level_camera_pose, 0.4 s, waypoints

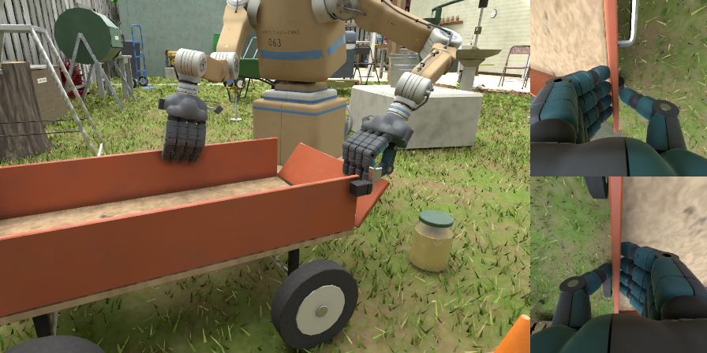R -260 294 1036, -18 98 -10, 43 -1 -90, 6, tips 0 -21 180, 43 11 183, 14 11 183, -14 11 183, -43 11 183. L 278 322 920, -46 86 -22, 78 51 36, 14, tips 0 16 174, 43 -25 182, 14 -25 182, -14 -25 182, -43 -25 182. Camera 681, 0 34 94, 100 0 0
R435574509482598490543499410006t500500500i500500500m500500500r500500500l500500500 L569581480454586478578551536014t500500500i500500500m500500500r500500500l500500500

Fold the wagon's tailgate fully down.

R435573509482598490543499410000t500523490i500490496m500490496r500490496l500490496 L580592485453586478578552536038t500517506i500493502m500493502r500493502l500493502
